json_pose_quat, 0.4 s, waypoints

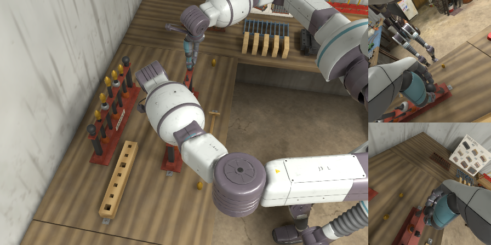R 536 -554 205, 11 25 -96, -33 -90 -27, 25, tips 21 35 153, 34 81 155, 9 81 154. L 667 -186 204, 25 -11 -96, 90 -34 27, 25, tips 21 -36 153, 34 -82 154, 9 -80 154. Camera 724 554 1172, -9 -63 -77, -99 15 0
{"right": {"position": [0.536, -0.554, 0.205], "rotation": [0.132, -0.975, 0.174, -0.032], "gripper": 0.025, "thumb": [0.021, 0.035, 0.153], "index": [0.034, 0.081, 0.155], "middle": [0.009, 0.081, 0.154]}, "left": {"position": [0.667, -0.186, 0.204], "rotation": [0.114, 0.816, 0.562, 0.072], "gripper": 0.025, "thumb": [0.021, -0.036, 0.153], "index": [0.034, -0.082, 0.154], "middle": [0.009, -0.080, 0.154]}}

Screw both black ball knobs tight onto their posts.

{"right": {"position": [0.535, -0.553, 0.206], "rotation": [0.122, -0.946, 0.297, -0.040], "gripper": 0.010, "thumb": [0.023, 0.048, 0.150], "index": [0.033, 0.074, 0.153], "middle": [0.009, 0.075, 0.152]}, "left": {"position": [0.666, -0.184, 0.205], "rotation": [0.125, 0.957, 0.260, 0.038], "gripper": 0.009, "thumb": [0.024, -0.063, 0.144], "index": [0.031, -0.068, 0.150], "middle": [0.008, -0.068, 0.149]}}
